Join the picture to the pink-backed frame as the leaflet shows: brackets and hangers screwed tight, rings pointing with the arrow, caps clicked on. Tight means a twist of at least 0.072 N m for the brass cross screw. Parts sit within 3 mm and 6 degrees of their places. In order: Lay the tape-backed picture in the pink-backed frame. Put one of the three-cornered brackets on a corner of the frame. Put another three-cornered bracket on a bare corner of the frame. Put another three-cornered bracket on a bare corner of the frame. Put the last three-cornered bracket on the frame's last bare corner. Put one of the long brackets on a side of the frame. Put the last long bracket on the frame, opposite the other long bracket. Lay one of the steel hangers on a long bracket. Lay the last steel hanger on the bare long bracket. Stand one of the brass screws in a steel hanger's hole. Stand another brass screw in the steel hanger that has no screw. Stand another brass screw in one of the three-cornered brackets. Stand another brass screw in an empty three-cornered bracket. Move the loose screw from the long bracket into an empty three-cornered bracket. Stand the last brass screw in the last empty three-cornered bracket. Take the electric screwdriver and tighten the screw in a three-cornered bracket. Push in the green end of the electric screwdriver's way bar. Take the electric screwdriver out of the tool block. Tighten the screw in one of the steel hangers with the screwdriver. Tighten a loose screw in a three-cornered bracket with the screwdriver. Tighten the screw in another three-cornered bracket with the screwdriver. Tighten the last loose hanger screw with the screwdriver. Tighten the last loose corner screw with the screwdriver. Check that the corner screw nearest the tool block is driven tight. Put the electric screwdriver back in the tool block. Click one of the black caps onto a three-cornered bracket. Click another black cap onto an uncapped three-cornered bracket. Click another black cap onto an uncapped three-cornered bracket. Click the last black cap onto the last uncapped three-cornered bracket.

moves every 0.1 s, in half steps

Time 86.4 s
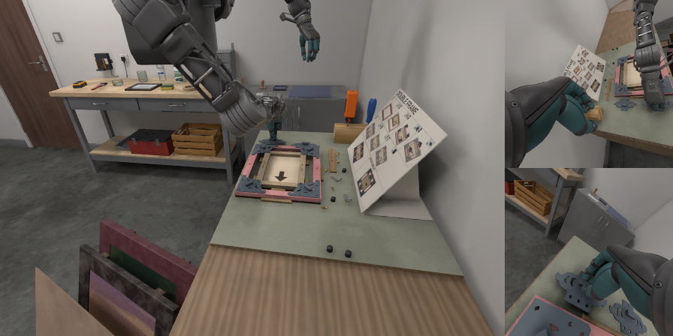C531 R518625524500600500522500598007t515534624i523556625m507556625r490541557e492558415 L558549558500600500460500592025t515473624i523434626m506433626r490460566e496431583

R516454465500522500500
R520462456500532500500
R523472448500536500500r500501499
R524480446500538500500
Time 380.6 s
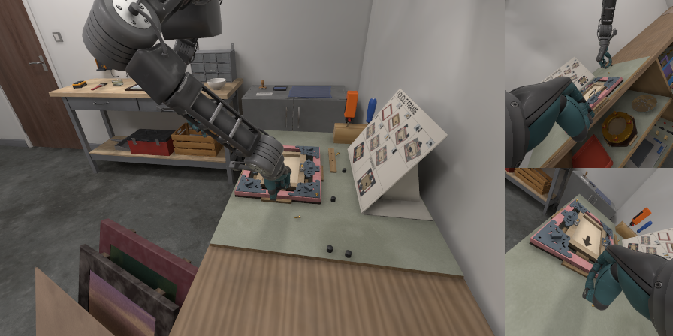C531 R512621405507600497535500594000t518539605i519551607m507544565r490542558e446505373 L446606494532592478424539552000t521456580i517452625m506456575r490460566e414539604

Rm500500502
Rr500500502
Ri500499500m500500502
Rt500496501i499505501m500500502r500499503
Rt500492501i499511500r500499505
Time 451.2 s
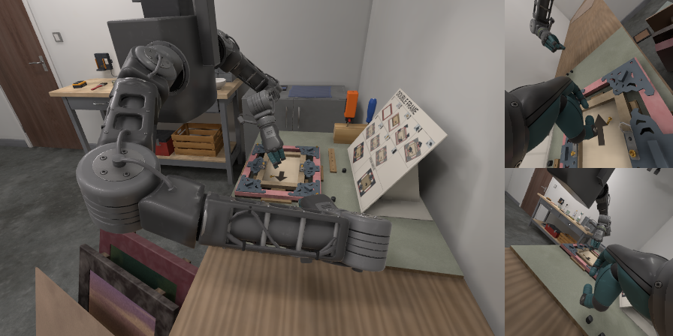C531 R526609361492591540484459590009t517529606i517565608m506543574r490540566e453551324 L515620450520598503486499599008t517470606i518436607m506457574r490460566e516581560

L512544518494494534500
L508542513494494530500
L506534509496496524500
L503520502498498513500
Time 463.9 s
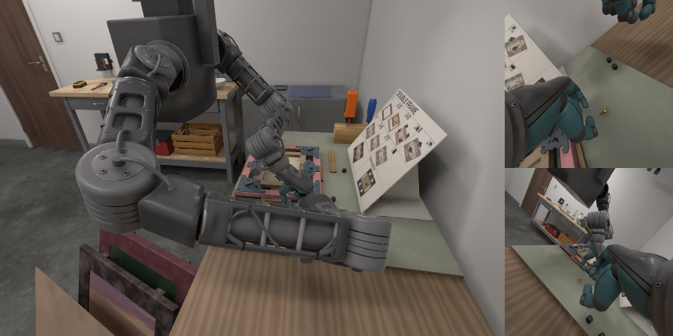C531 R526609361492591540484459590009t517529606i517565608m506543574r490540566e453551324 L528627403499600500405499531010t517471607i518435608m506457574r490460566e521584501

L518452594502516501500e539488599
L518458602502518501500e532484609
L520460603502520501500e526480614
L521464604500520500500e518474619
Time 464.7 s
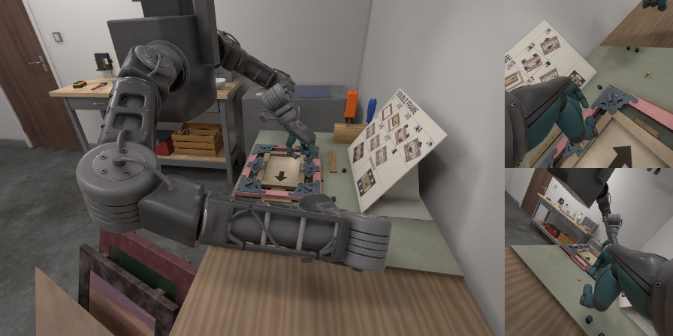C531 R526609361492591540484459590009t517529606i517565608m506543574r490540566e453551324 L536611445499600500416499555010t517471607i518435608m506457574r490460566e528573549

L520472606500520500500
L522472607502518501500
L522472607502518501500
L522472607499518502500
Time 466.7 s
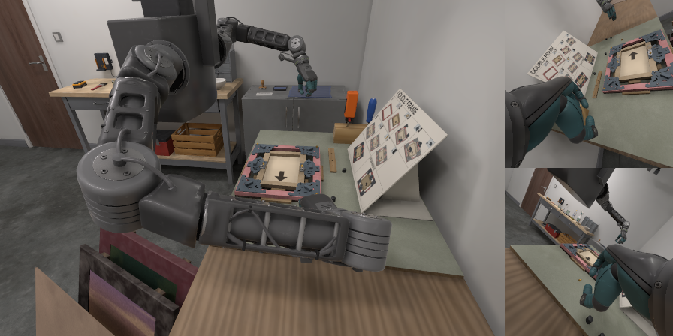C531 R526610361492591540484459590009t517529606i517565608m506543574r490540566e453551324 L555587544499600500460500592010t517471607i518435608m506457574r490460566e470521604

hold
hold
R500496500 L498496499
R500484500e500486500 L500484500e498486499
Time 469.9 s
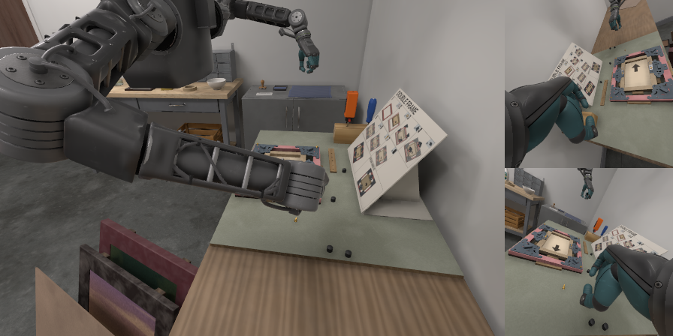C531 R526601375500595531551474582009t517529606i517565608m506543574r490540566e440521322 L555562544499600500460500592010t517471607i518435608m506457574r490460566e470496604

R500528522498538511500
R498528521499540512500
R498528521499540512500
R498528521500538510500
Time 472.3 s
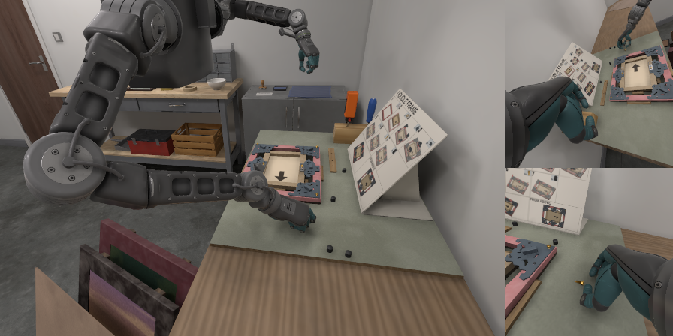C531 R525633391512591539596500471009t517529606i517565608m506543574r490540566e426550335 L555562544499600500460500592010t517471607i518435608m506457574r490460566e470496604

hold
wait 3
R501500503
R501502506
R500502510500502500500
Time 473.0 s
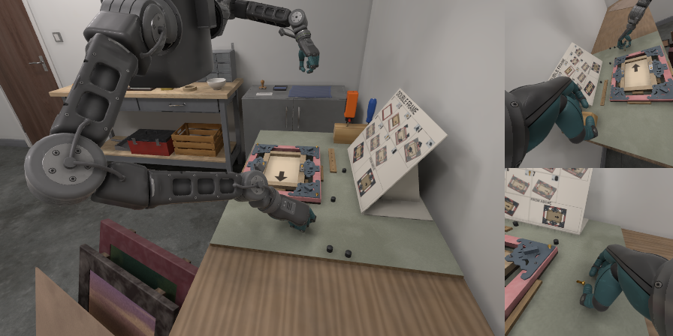C531 R525633392511591539596500471009t517529606i517565608m506543574r490540566e426550336 L555562544499600500460500592010t517471607i518435608m506457574r490460566e470496604

R500504510
R501504513500502500500
R500504510500502500500
R502504508
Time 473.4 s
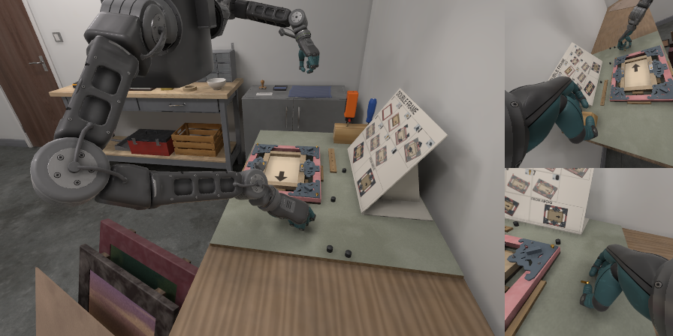C531 R525634394512591539595500469009t517529606i517565608m506543574r490540566e426553337 L555562544499600500460500592010t517471607i518435608m506457574r490460566e470496604

R501506506500502500500
R501508503
R499510502
R500510500
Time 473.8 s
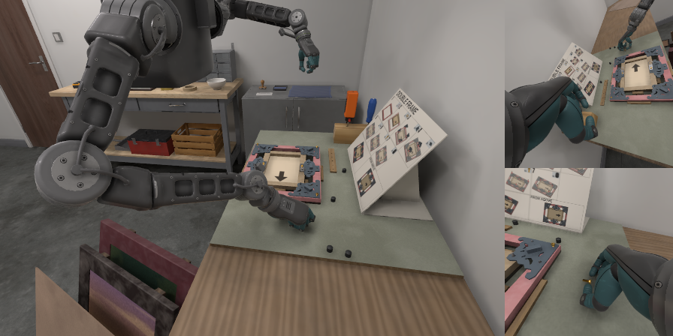C531 R525636395512591539595500469009t517529606i517565608m506543574r490540566e426554339 L555562544499600500460500592010t517471607i518435608m506457574r490460566e470496604

R500510500
R500508500
R500500500
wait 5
Rt500502500i500498500
Rt500505500i501495500
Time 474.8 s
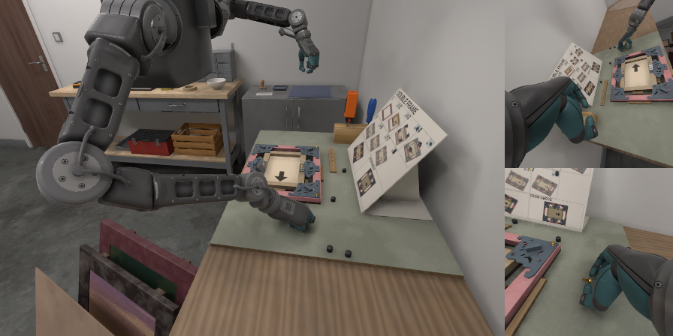C531 R525636394512591539595500469009t518529606i518564608m506543574r490540566e426555339 L555562544499600500460500592010t517471607i518435608m506457574r490460566e470496604

hold
Ri501495500
Rt500502500i500495500
Ri500495500
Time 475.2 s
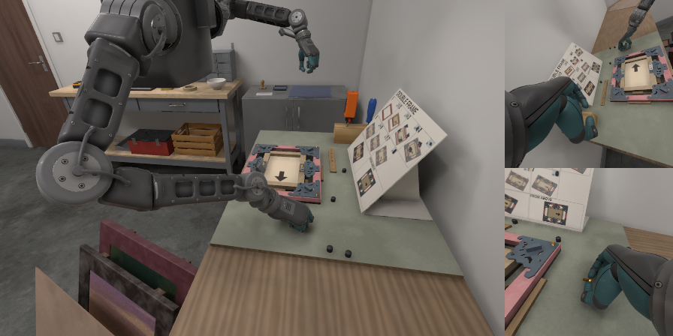C531 R525636395512591539595500469001t518534606i519558608m506543574r490540566e426555339 L555562544499600500460500592010t517471607i518435608m506457574r490460566e470496604

Rt500497500i501495500
R500502500i501495500
Rt500500499i500499499
R499504502t500504499i500498498m500500498r500501498
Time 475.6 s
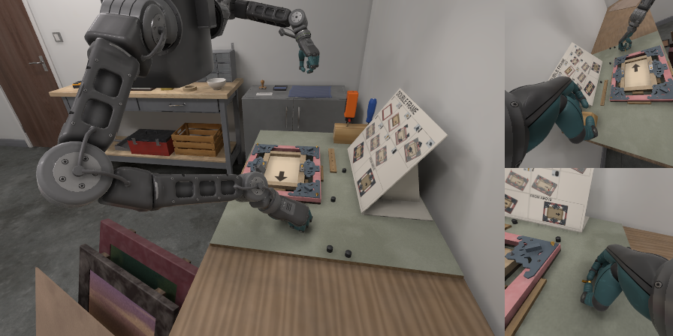C531 R526636394512591539595500469001t518532606i519554608m506544574r490540566e426555339 L555562544499600500460500592010t517471607i518435608m506457574r490460566e470496604

Rm500500497r500500497
Rt500504499i500497499r500500497
R502504501m500500497r500500497
Rm500500497r500500497
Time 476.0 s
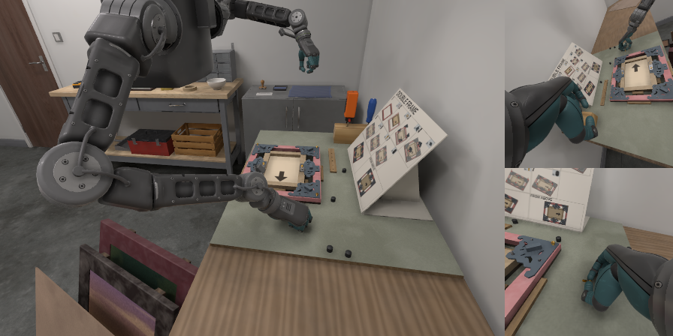C531 R525636395512591539595500469000t518535606i519554607m506544571r490540563e426555339 L555562544499600500460500592010t517471607i518435608m506457574r490460566e470496604

R500502500t500503499m500500497r500500497
Rm500500497r500500497
hold
R500504500i501497498m500500497r500501498
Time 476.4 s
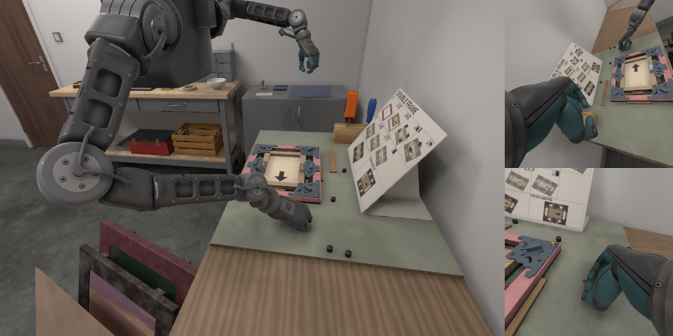C531 R525636395512591539595500469000t518535605i519554607m506544567r490540559e426555339 L555562544499600500460500592010t517471607i518435608m506457574r490460566e470496604

hold
hold
R500502500i500497499m500501499r500501499
hold
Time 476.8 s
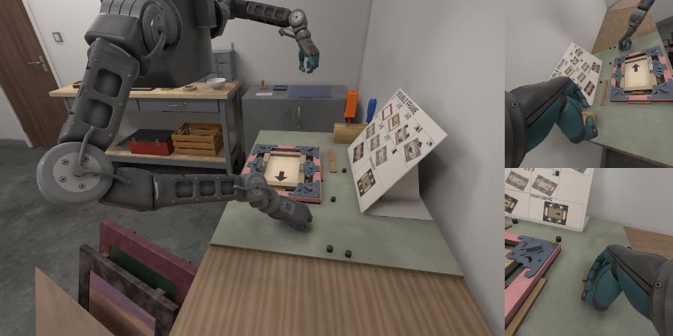C531 R525636395512591539595500469000t518535605i519554607m506544565r490542558e426555339 L555562544499600500460500592010t517471607i518435608m506457574r490460566e470496604

hold
R500496500 L497512476498506499500
R500490500 L496524449494514498500
R500480500499498502500 L495534426491522496500
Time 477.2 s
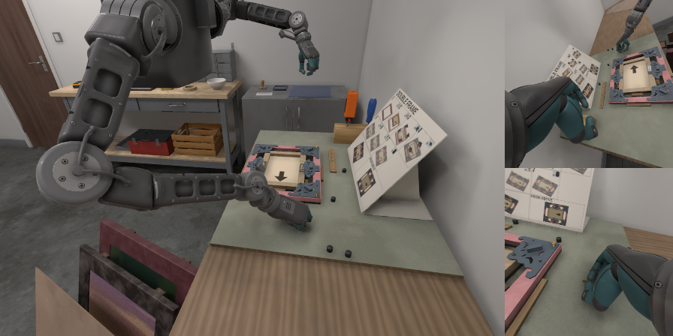C531 R525636395512591539595500469000t518535606i519554608m506545564r490542557e426555339 L555565539500600498464502593010t517471607i518435608m506457574r490460566e472497604

R499472502496496502500t500501500i501498499m500500501r500500501 L495538419488528497500
R494464505492490502500m500499502r500500502 L492544415487534498500
R489462512486484503500m500499503r500499502 L494546413485536497500
R486464517479478505500t500502500i500497499r500499502 L495546415485536497500
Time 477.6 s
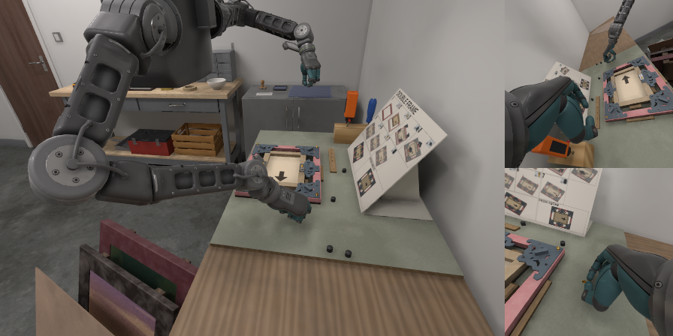C531 R524629396509594534597500475000t518535606i520554608m506544566r490542559e427551335 L553573521500599489486511598010t517471607i518435608m506457574r490460566e484505602

R484470520475476505500 L495546415484536499500
R480476523473474504500 L494548416486536500500
R475480526473472504500 L494550416486536500500
R474484528472472503500 L496550417484536502500
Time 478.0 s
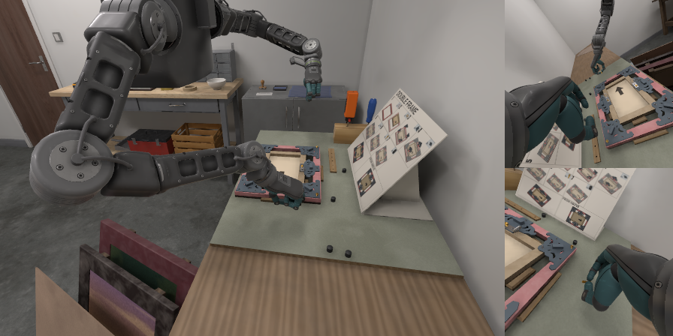C531 R519624400501599517600500493000t518535607i519553608m506544567r490541560e430549334 L552583503496598478512522597010t517471607i518435608m506457574r490460566e499516596

R474484528473472501500 L496552417486536503500
R471488529474472499500 L496556420486534503500e568562440
R470490526472472498500 L495558422485534504500e565558433
R471492529473472496500 L498564428487534505500
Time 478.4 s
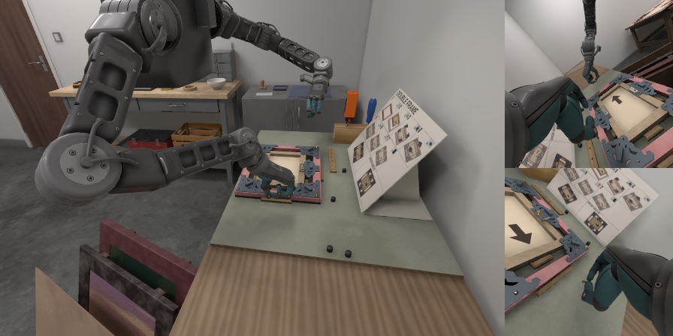C531 R514621405500600497599500514000t518535607i519553608m506544567r490541560e432550335 L551594486487594470535533588010t517471607i518435608m506457574r490460566e513529584

R470492530473472496500 L498568436488534507500
R468494529475474495500 L497564447489526505500
R468494529474474492500 L498556464493518503500
R468496529475472490500 L500534483497510501500
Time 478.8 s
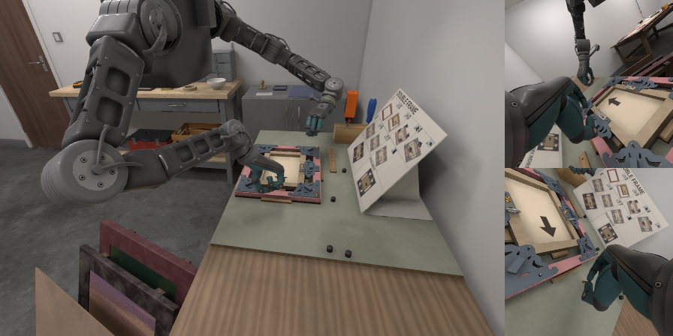C531 R507619410507597479595501533000t518535607i519553608m506544567r490541560e432554337 L550607475477591466550541576010t517471607i518435608m506457574r490460566e521541569

R468498529475472490500
R466500528476474489500
R465500530475474488500
R465500527476472486500
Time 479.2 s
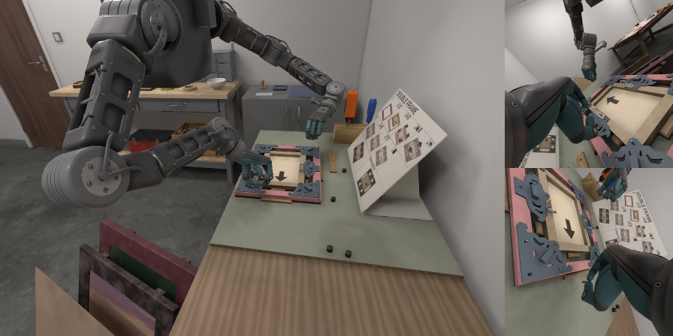C531 R501619415520591464586501550000t518535607i519553608m506544567r490541560e430557340 L550609474477591466551541575010t517471607i518435608m506457574r490460566e522542568

R466502525477472484500e493506507
R466504525478472483500
R468504526478472483500
R465506527481472482500
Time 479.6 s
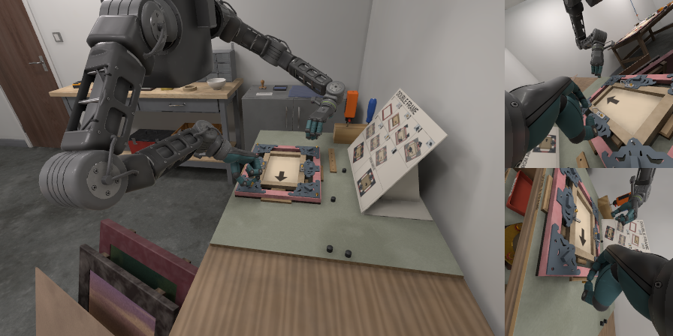C531 R495619420539581456574501567000t518535607i519553608m506544567r490541560e427558342 L550609474477591466551541575010t517471607i518435608m506457574r490460566e522542568

R466508525482474480500
R464510524482474480500
R467512524482474480500
R469518520485476483500
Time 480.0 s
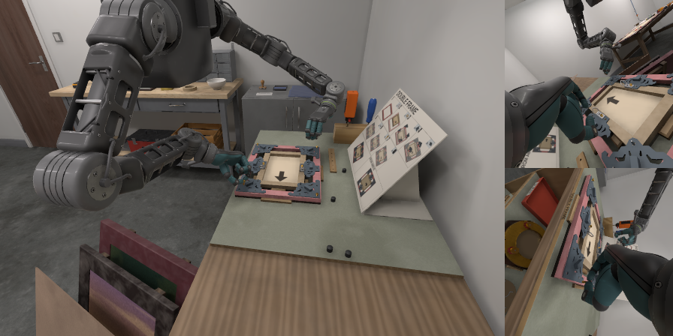C531 R488620426558568456560501580000t518535607i519553608m506544567r490541560e424559343 L550609474477591466551541575010t517471607i518435608m506457574r490460566e522542568

R474522516490480486500
R482522512494488491500
R493520507496494495500
R498512503
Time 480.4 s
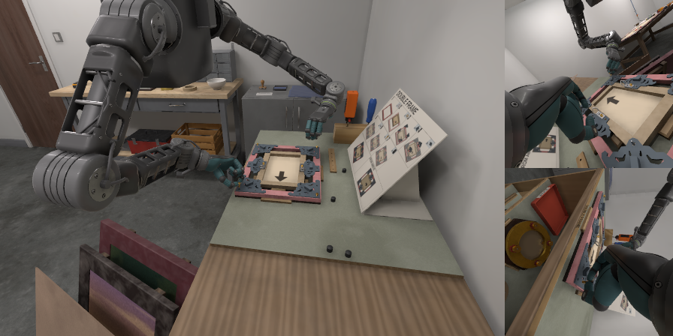C531 R485624428567561458552501585000t518535607i519553608m506544567r490541560e423560345 L550609474477591466551541575010t517471607i518435608m506457574r490460566e522542568

hold
hold
hold
hold
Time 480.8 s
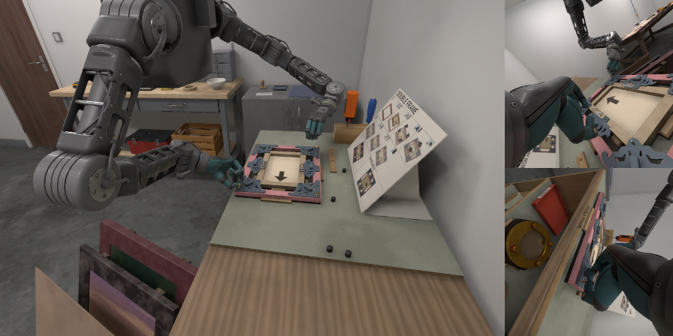C531 R485625428568561458552501585000t518535607i519553608m506544567r490541560e423560345 L550609474477591466551541575010t517471607i518435608m506457574r490460566e522542568

R499502502
hold
R498504503
R501506503501500503500
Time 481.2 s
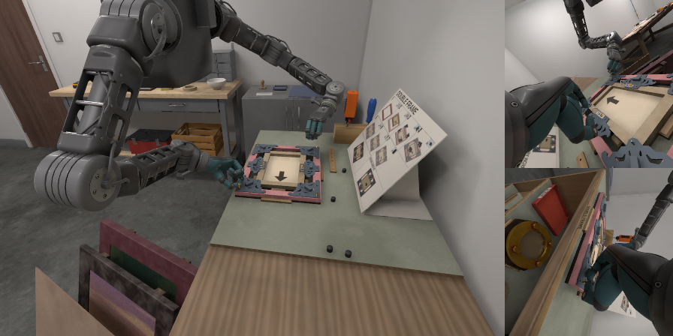C531 R485625429567561458552501585000t518535607i519553608m506544567r490541560e423561345 L550609474477591466551541575010t517471607i518435608m506457574r490460566e522542568

R499506502
R500506500
hold
R500504500
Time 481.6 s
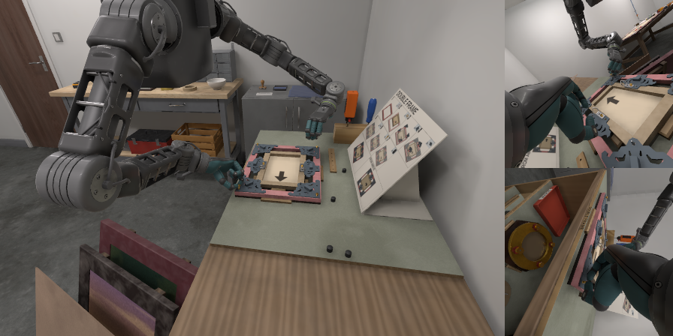C531 R484626429567562458552501585000t518535607i519553608m506544567r490541560e423561345 L550609474477591466551541575010t517471607i518435608m506457574r490460566e522542568

hold
hold
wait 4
R499502502
hold
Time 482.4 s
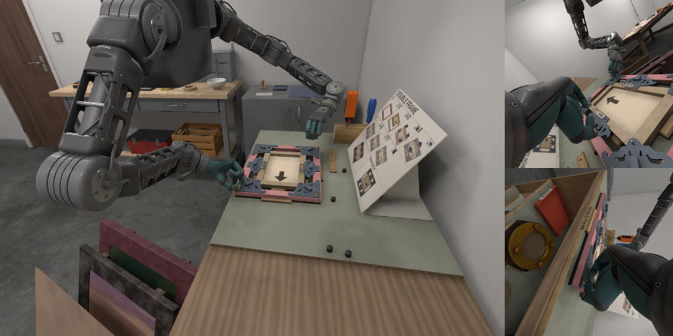C531 R484627429567562458552502585000t518535607i519553608m506544567r490541560e423561346 L550609474477591466551541575010t517471607i518435608m506457574r490460566e522542568

R500504500
R500502500
hold
hold
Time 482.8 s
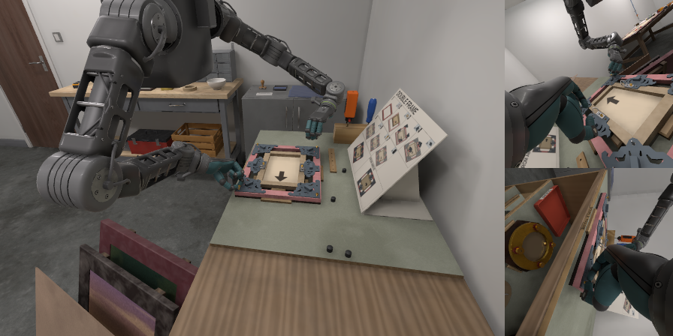C531 R484627429567562458552502585000t518535607i519553608m506544567r490541560e423561346 L550609474477591466551541575010t517471607i518435608m506457574r490460566e522542568

R500500500
Rt500503498m500500501
hold
hold
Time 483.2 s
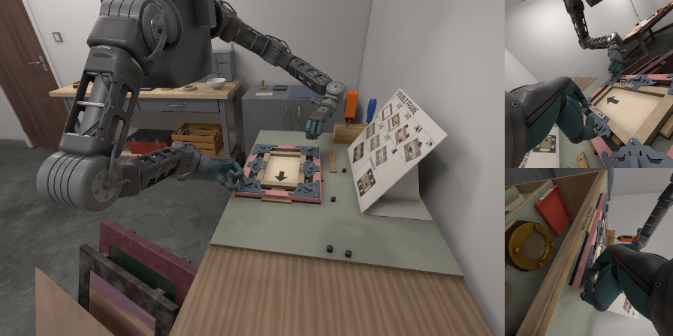C531 R484627429567562458552501585000t517535606i519554609m506544568r490541560e423561346 L550609474477591466551541575010t517471607i518435608m506457574r490460566e522542568

hold
R498502499
hold
R498502496
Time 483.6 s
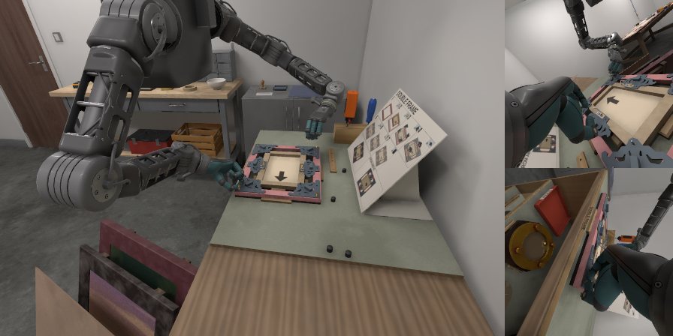C531 R484627429567562458552501585000t517535606i519554608m506544568r490541560e423561346 L550609474477591466551541575010t517471607i518435608m506457574r490460566e522542568

hold
hold
hold
hold
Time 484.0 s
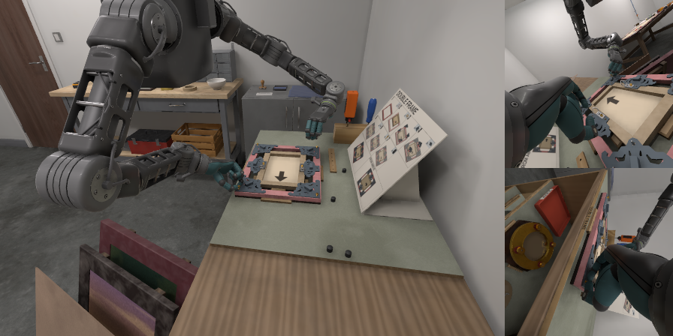C531 R484627429567562458552502585000t517535606i519553608m506544568r490541560e423561345 L550609474477591466551541575010t517471607i518435608m506457574r490460566e522542568

hold
hold
Lt500501501i500499503m500500501
Lt501507509i499491511m500499509
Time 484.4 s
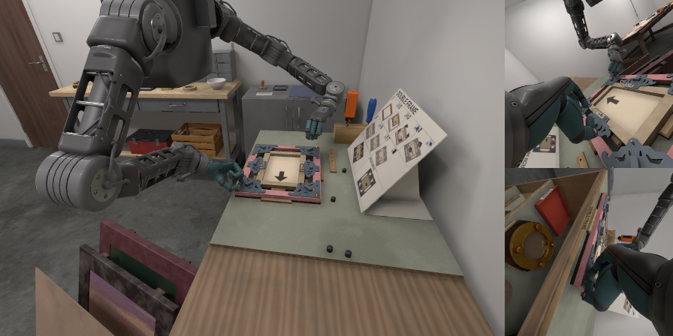C531 R484627429567562458552502585000t517535606i519553608m506544568r490541560e423561345 L550609474477591466551541575011t517471607i518434610m506457575r490460566e522542568

Lt501519517i500477517m499485535
Lt501532515i502469513m499463546
Lt500531507i506471504m501443537
Lt498522500i503486500m501458516
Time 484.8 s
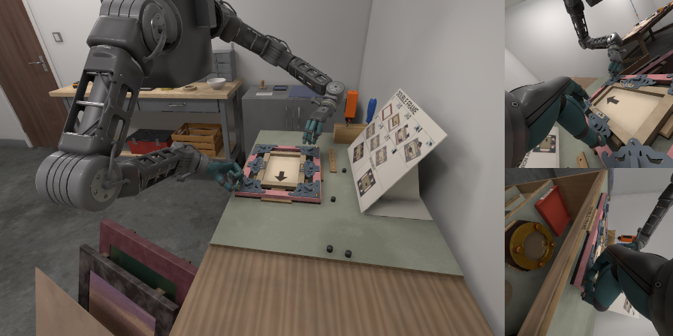C531 R484627429567562458552502585000t517535606i519553608m506544568r490541560e423561345 L550609474477591466551541575085t518505624i521398625m505412625r490460566e522542568

Lt497510499i504494499m501475502
Lt497505499i502498499m501488499
hold
Li501497499
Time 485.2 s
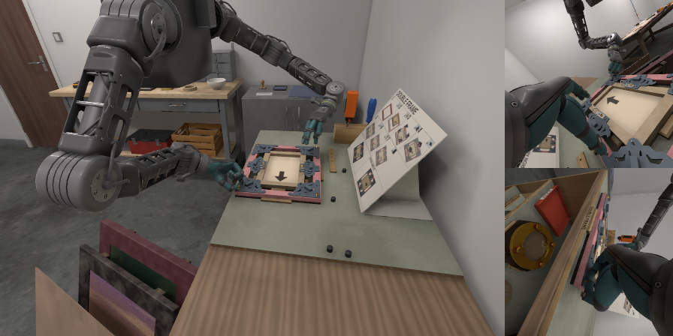C531 R484627429567562458552502585000t517535606i519553608m506544568r490541560e423561345 L550609474477591466551541575096t515512623i523398626m507394625r490460566e522542568

Rt500501500i500499500 Lm500499500
Rt501500500i500499500
Rt500498500i500502500
Rt500496500i500505500
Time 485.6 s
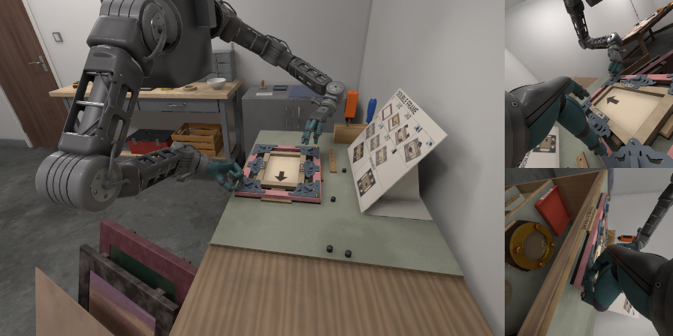C531 R484627429567562458552502585000t517534606i519554608m506544568r490541560e423561345 L550609474477591466551541575096t515513623i523396625m507393625r490460566e522542568

Rt500494501i500505499
Rt500498500i499507500m500500502r500500502
Rt500501500m500500504r500499504
Rm500500504r500499504
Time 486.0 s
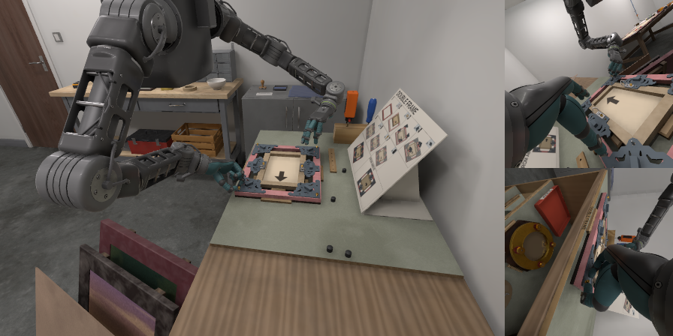C531 R484627429567562458552502585006t517531606i518561608m506543571r490540563e423561345 L550609474477591466551541575096t515513623i523396625m507393625r490460566e522542568

Rr500499503
Rm500500502r500500502
Rm500500502
Rr500500501
R500492500
R500474500
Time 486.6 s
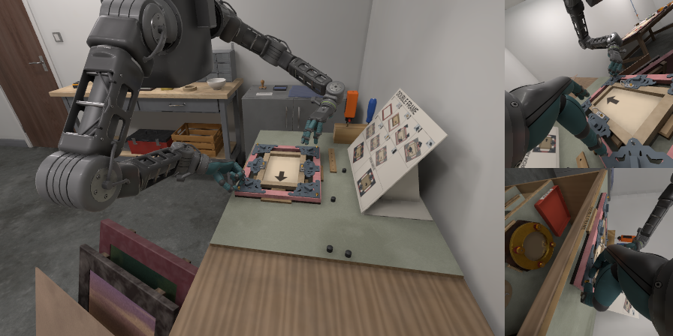C531 R484627429567562458552501585005t517532606i518562608m506543574r490540566e422561345 L550609474477591466551541575096t515513623i523396625m507393625r490460566e522542568

R500458500
R500448500
R500456500
R500476500
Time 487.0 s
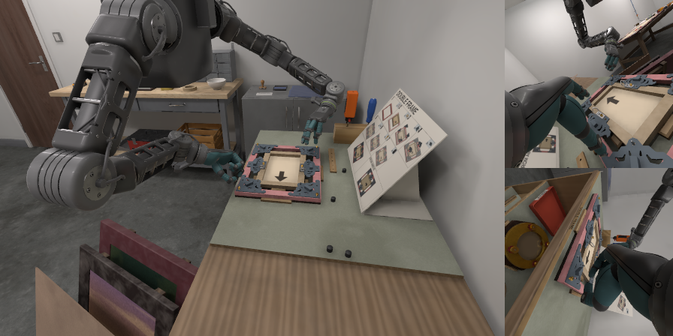C531 R484618429567562458552502586005t517532606i518562608m506543574r490540566e422558343 L550609474477591466551541575096t515513623i523396625m507393625r490460566e522542568

hold
hold
hold
Rt500499501i499501502m500500501
Rt501493509i499510511m499501510
